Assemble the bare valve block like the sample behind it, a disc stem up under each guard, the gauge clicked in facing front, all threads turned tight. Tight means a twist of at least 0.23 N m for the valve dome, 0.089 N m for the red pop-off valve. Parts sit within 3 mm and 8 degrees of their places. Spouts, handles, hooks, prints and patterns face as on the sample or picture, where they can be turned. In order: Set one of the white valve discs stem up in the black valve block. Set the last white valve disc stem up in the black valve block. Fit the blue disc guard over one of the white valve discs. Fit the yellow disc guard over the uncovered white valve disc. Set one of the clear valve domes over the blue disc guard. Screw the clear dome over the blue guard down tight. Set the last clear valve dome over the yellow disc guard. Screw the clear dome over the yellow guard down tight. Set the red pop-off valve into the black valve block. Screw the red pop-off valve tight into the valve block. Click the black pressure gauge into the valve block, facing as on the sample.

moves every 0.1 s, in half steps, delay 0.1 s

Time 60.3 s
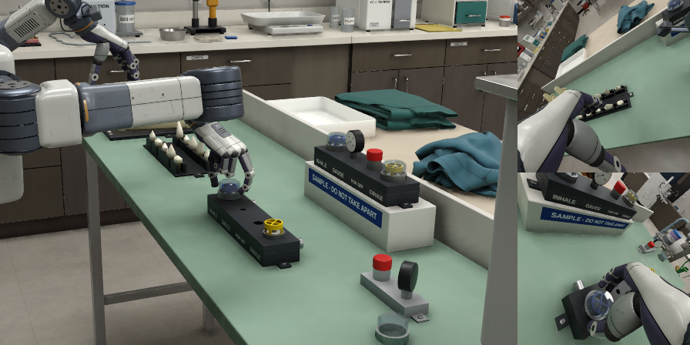C517 R483631654500600500588500452057t515510625i524582626m506582626r490541560l478540554e479568587 L414586703500600500423500436095t515512623i521394624m504394625r487393622l472396602e328576718

R528496510500486500500r500499505l501499504e501478498
R547494513500478500500l501500504e502464490
R548494514500474500500
R544496508500474500500t501505500r500500501l500500501
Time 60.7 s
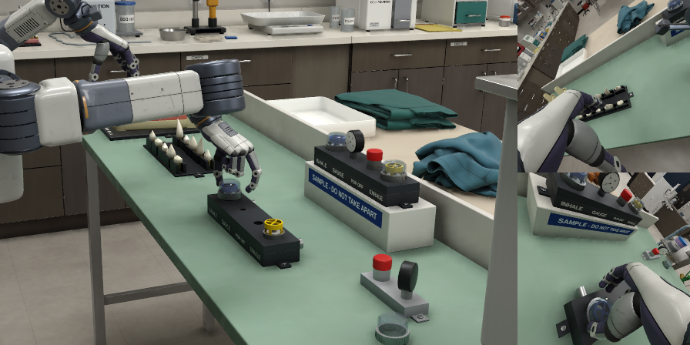C517 R489631656500600500592500461061t515506625i524582626m506582626r490540565l479539559e479564586 L414586703500600500423500436095t515512623i521394624m504394625r487393622l472396602e328577718

R542498498500474500500t500509500
R537498485500474500500t498510500
R528498475500472500500t495511499
R515500470500472500500t492508499
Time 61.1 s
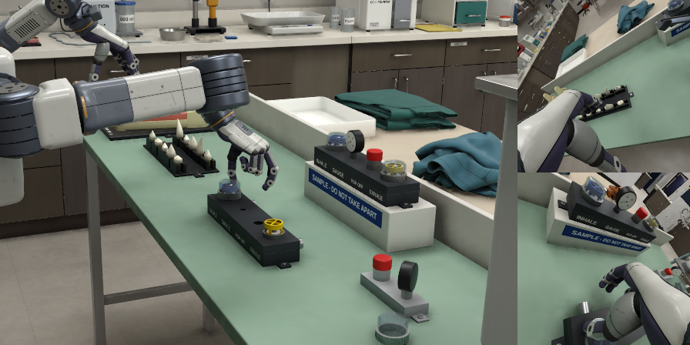C517 R496631656500600500598500479055t523511625i524582626m506582626r490540566l479539559e482563580 L414586703500600500423500436095t515512623i521394624m504394625r487393622l472396602e328576718

R501500468500472500500t489503499
R488502471500472500500t490497500e519508451
R477502477500470500500t492493500
R470504485500470500500t495491501
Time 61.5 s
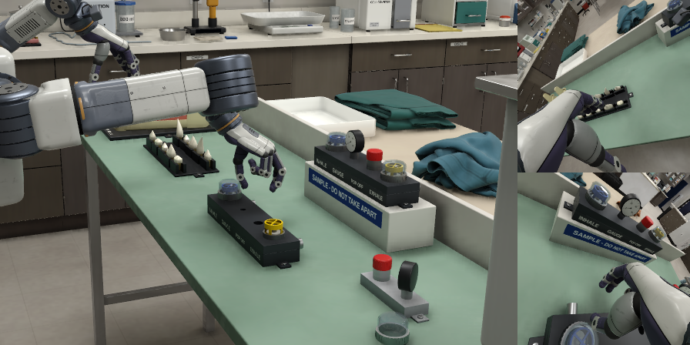C517 R497630650500600500600500497046t513521623i524582626m506582626r490540566l479539559e486563570 L414586703500600500423500436095t515512623i521394624m504394625r487393622l472396602e328576718

R462504497500472500500t498489501
R461500510500474500500t502490501
R463500521500474500500t504492500
R467500532500474500500t506493500
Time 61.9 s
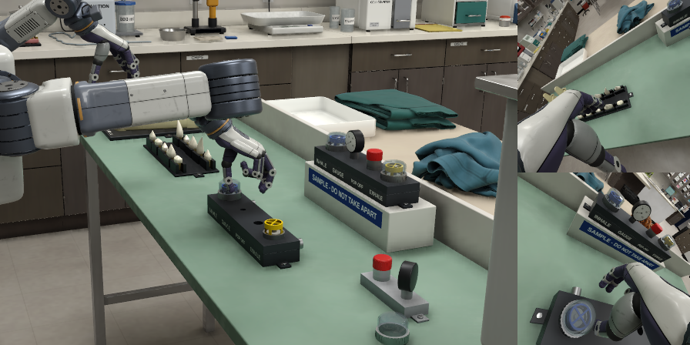C517 R490631650500600500599500517055t508512624i524582626m506582626r490540566l479539559e486562568 L414586703500600500423500436095t515512623i521394624m504394625r487393622l472396602e328576718

R475500539500474500500t508496500
R486498544500474500500t509499501
R498498545502474501500t508503501
R510500543502474501500t507506501
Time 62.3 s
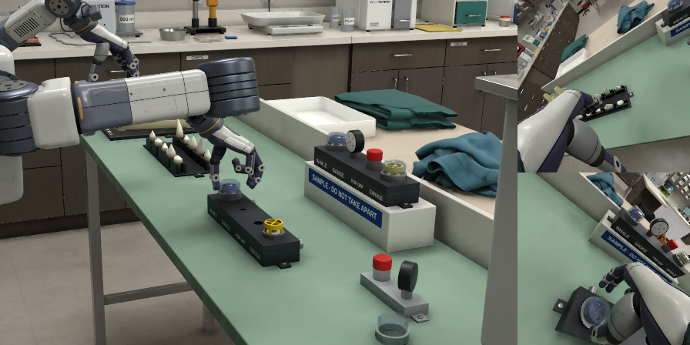C517 R486631658500600499594500535063t513504624i524582626m506582626r490540566l479539559e485562571 L414586703500600500423500436095t515512623i521394624m504394625r487393622l472396602e328576718

R520502535500474500500t504508500
R528500525500474500500t502509500
R533500514500474500500t499510500
R535502504502474501500t497508500
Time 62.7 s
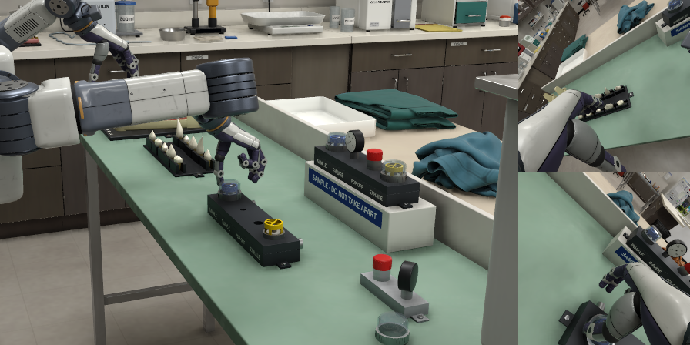C517 R489631665500600500585500552059t521508624i524582626m506582626r490540566l479539559e485563571 L414586703500600500423500436095t515512623i521394624m504394625r487393622l472396602e328576718

R536502492500474500500t494507500
R535502480500472500500t492503500
R530502469500472500500t491499500
R517502460500474500500t493497500
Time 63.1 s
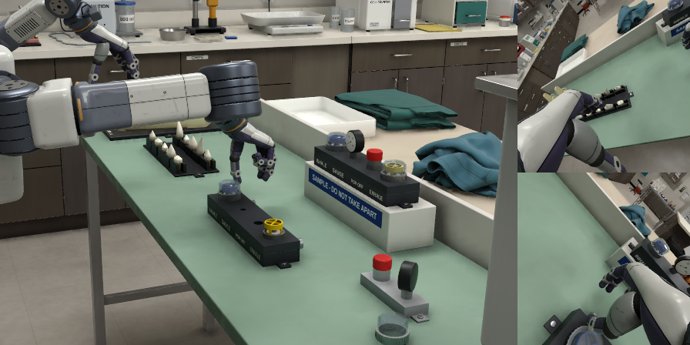C517 R496631663500600500574500567050t517517624i524582626m506582626r490540566l479539559e487564564 L414586703500600500423500436095t515512623i521394624m504394625r487393622l472396602e328576718

R495502456500474500500t499496500
R474500459500474500500t501496500
R458500467500472500500t502497500
R448500480500474500500
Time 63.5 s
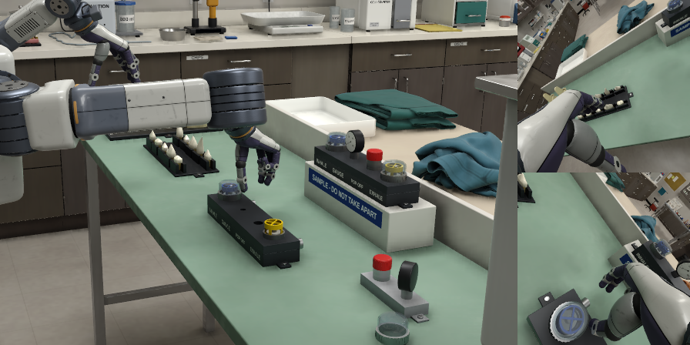C517 R494631655500600500561500580054t514513624i524582626m506582626r490540566l479539559e489564553 L414586703500600500423500436095t515512623i521394624m504394625r487393622l472396602e328576718

R441506495500474500500
R447508506499478502500
R469506506499486502500
hold
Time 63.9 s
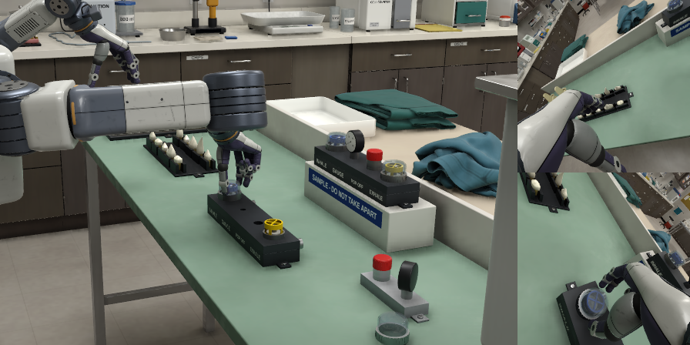C517 R484632654500600500546500589055t515512624i524582626m506582626r490540566l479539559e489564553 L414586703500600500423500436095t515512623i521394624m504394625r487393622l472396602e328576718

hold
hold
R500500500
R499498508
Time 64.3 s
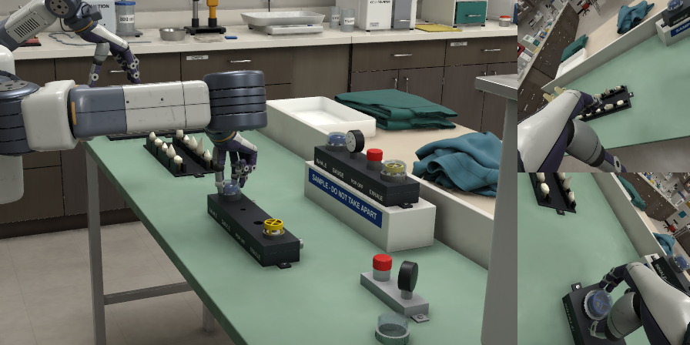C517 R483632654500600500546500589055t515512624i524582626m506582626r490540566l479539559e489564553 L414586703500600500423500436095t515512623i521394624m504394625r487393622l472396602e328576718

R493496527
R491494542e495492543
R492496544
R498496540
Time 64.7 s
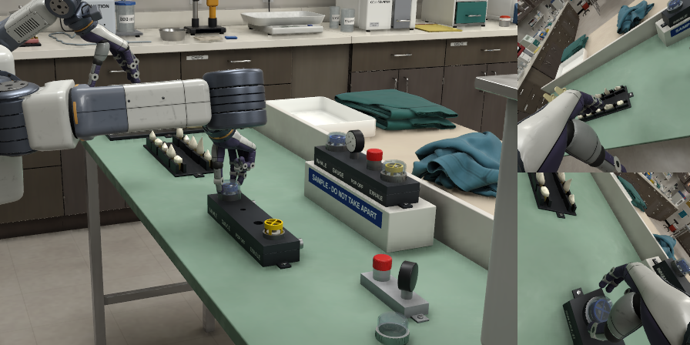C517 R482631659500600499546501589061t514506624i524582626m506582626r490540566l479539559e488563559 L414586703500600500423500436095t515512623i521394624m504394625r487393622l472396602e328576718

R508498538t500509500
R518498534t499510500
R529498530t497511500
R538500523t495509500
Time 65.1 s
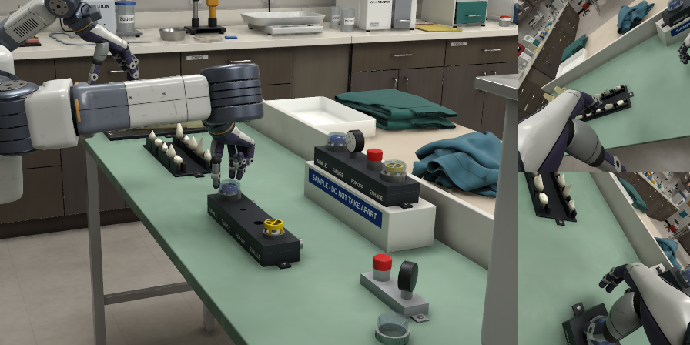C517 R483631667500600500546500589057t519509624i524582626m506582626r490540566l479539559e487564565 L414586703500600500423500436095t515512623i521394624m504394625r487393622l472396602e328576718

R547500518t493507500
R550502504t493503500
R545502487t498498500
R536500467t501495500
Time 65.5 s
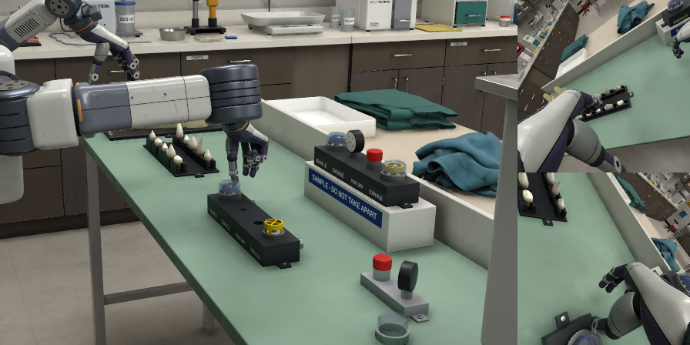C517 R492631669500600500546500589050t513517624i524582626m506582626r490540566l479539559e487565565 L414586703500600500423500436095t515512623i521394624m504394625r487393622l472396602e328576718

R524498454
R509500449
R491500449t501498500
R476500455
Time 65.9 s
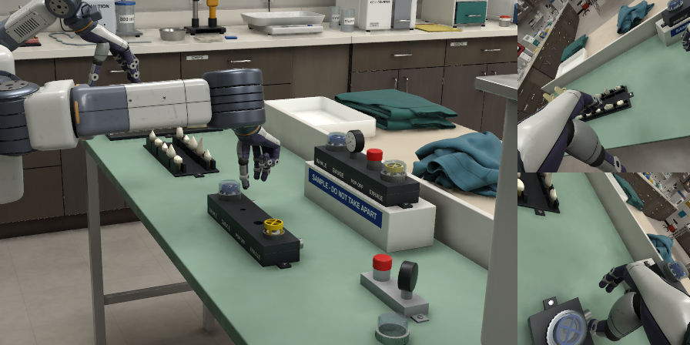C517 R495631660500600500546500589054t514513624i524582626m506582626r490540566l479539559e489565556 L414586703500600500423500436095t515512623i521394624m504394625r487393622l472396602e328576718

R464500463
R456502477
R449504491e499494502
R455506503
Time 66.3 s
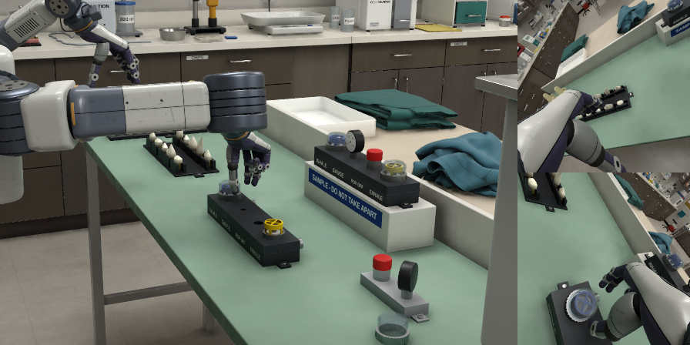C517 R488631653500600500546500589055t515512624i524582626m506582626r490540566l479539559e489564551 L414586703500600500423500436095t515512623i521394624m504394625r487393622l472396602e328576718

R473504506
hold
hold
hold
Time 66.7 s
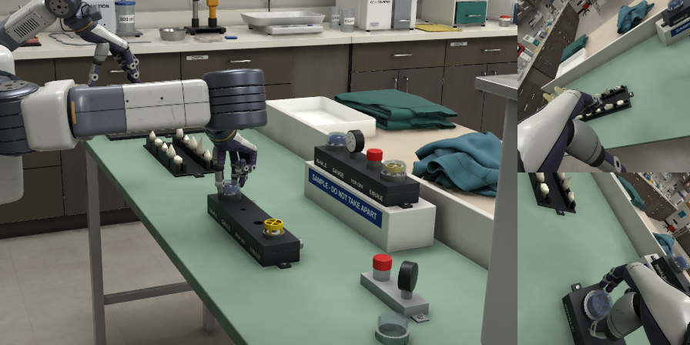C517 R483632654500600500546500589055t515512624i524582626m506582626r490540566l479539559e489564553 L414586703500600500423500436095t515512623i521394624m504394625r487393622l472396602e328576718

Rt500505500i500495500m500494500
L500500500
Rt500505500i500495500m500494500
Rt500504500i500494500m500494500
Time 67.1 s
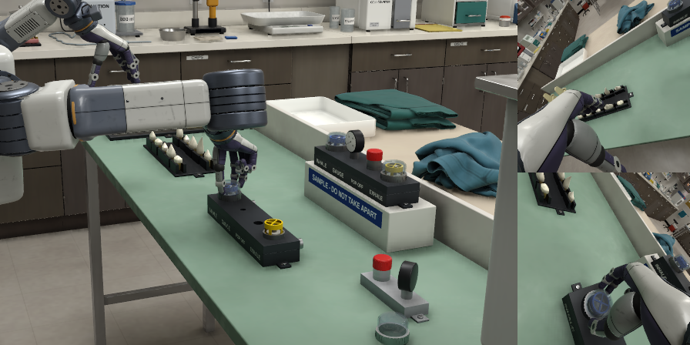C517 R483632654500600500546500589047t515516625i524578626m506577626r490540566l479539559e489564553 L414586703500600500423500436095t515512623i521394624m504394625r487393622l472396602e328576718

Rt500504500i500494500m500494500
Rt500499500i500493500m500499500
Rt500509499i500495499m500495498
Rt501520496i499491498m500490497r500500497l500501498
Rt502527494i498488497m500488496l501500497
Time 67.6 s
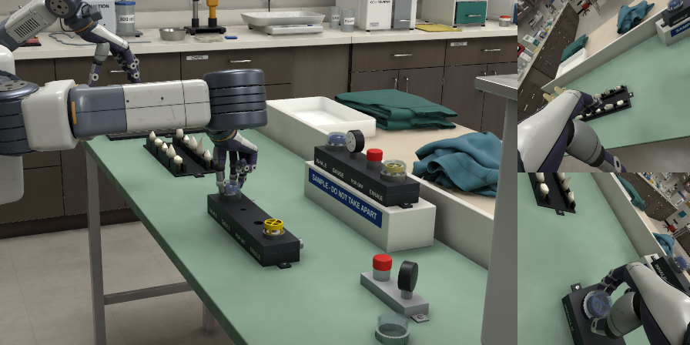C517 R483632654500600500546500589041t515517625i524573626m506573626r490540565l479539559e489564553 L414586703500600500423500436095t515512623i521394624m504394625r487393622l472396602e328576718

Rt501520496i499490498m500490497r500500497l501501497
R498500499500506500500r500500497l501501498
R498500499500520500500r500500497l500500498
R500500500500532500500r500500497l500500498
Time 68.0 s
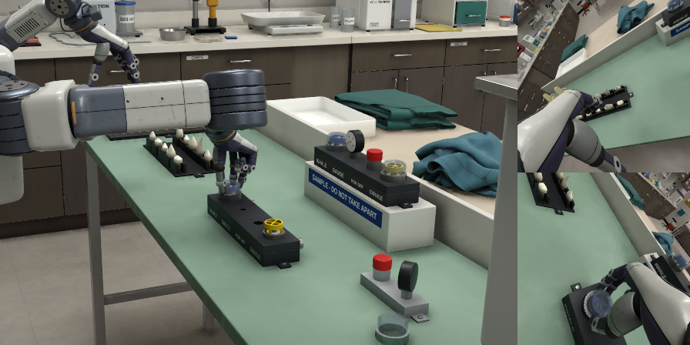C517 R483632654500600500551500586040t514518624i524573626m506573626r490540561l479540555e489564554 L414586703500600500423500436095t515512623i521394624m504394625r487393622l472396602e328576718

R500500500500538500500t503522495i498489497m500489496r500500497l500500498
R500500500500542500500t503524494i498488497m500488496l500501498
R500500500500552500500r500501498l500501498
R500500500500560500500l500501498
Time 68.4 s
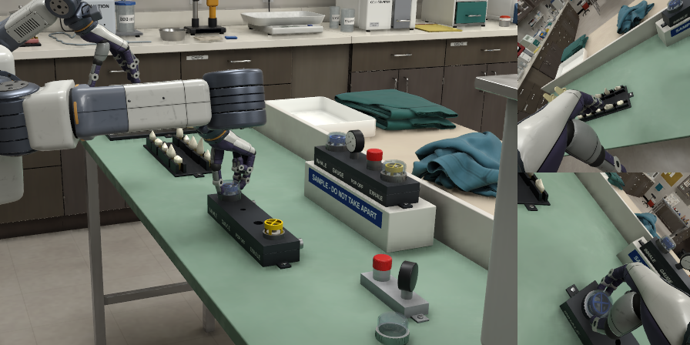C517 R483632654500600500574500567039t514519624i524573625m506573625r490541558l479541553e488565559 L414586703500600500423500436095t515512623i521394624m504394625r487393622l472396602e328576718

R500500500498564499500t504525494i498487497m499487496r499501498
R500500500498566499500t506528492i498486496m499486495r499501499l500501499
R501500498500566500500t507528493
R501498498500560500500t509528493r500502499
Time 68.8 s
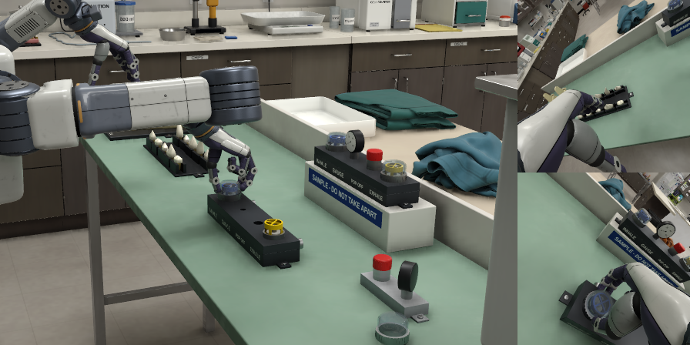C517 R483632654500600500596500528039t510519624i525572625m506574625r490542556l478542551e486565570 L414586703500600500423500436095t515512623i521394624m504394625r487393622l472396602e328576718

R499498497498544499500i497487497m499485495
R501500498500488500500t511528492
Rt513528492
R500498496502484501500
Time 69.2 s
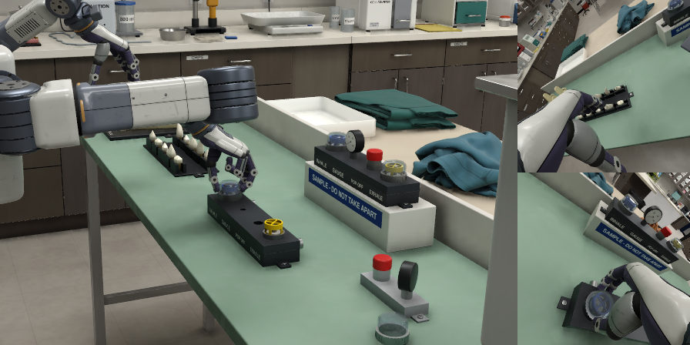C517 R483632654500600500597500524039t513519624i524572625m506573625r490543556l478542551e486566571 L414586703500600500423500436095t515512623i521394624m504394625r487393622l472396602e328576718

R500500500
hold
Rt506518496i498490498m500491497
R500500500t502504500i500498500m500498500
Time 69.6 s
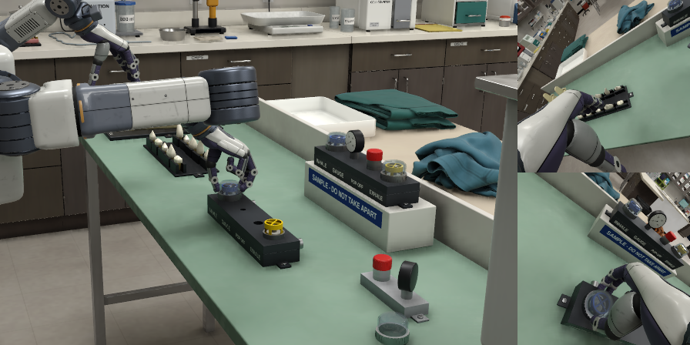C517 R483632654499600500597501525039t513519624i524573625m506573625r490543556l478542551e486566570 L414586703500600500423500436095t515512623i521394624m504394625r487393622l472396602e328576718

R500502500t500499500i500502500m500501500
Rt500497500i500504500m500504500
Rt501494500i500507500m500506500r500499501l500500501
R500500500t502489500i499512500m500512500r500498504l501498503
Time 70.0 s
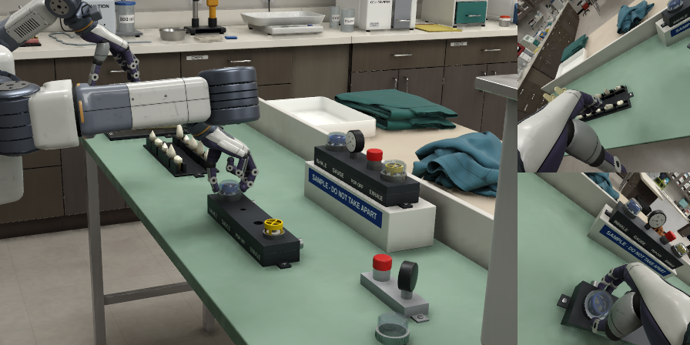C517 R483632654499600500597501524048t513515624i525577625m506578625r490543556l478542551e486566571 L414586703500600500423500436095t515512623i521394624m504394625r487393622l472396602e328576718

R501492498t502492500i499509500m500508500r500499503l501497504
R505472489t501497500i499504500r500499506l500499504
R514456473l500499503
R527454446500502500500
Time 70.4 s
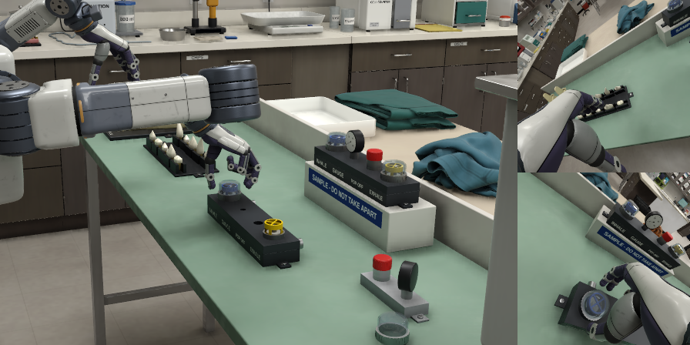C517 R484628652499600500597501524063t515508624i524585626m506586625r490541562l478540556e486563567 L414586703500600500423500436095t515512623i521394624m504394625r487393622l472396602e328576718

R540464421r500500502l500500502
R549478406r500500502l501500502
R553490401r500500502
R553496401l501500501
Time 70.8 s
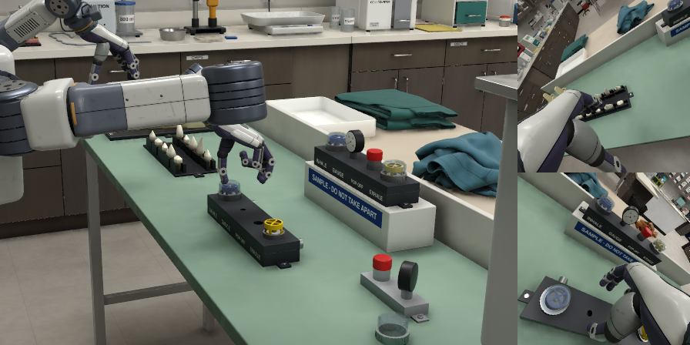C517 R493622634499600501597500523062t515508624i524585626m506586625r490541565l479539558e489561548 L414586703500600500423500436095t515512623i521394624m504394625r487393622l472396602e328576718

R550498402500502500500r500499501l500500501
R551500400
R550500402
R552500398498502499500
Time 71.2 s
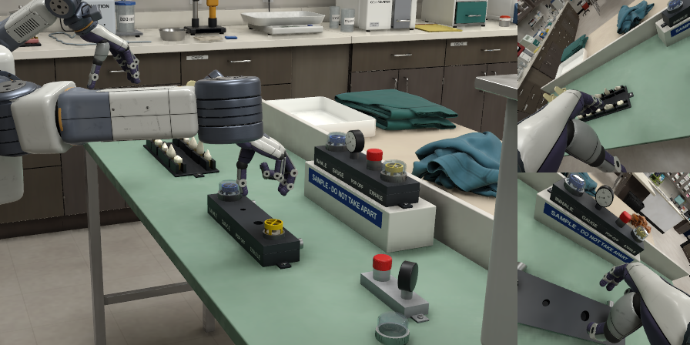C517 R504622614499600501597500523062t515508624i524585626m506586625r490540566l479539559e486563525 L414586703500600500423500436095t515512623i521394624m504394625r487393622l472396602e328576718

R551500400
R553500401
R553500401
R553500401
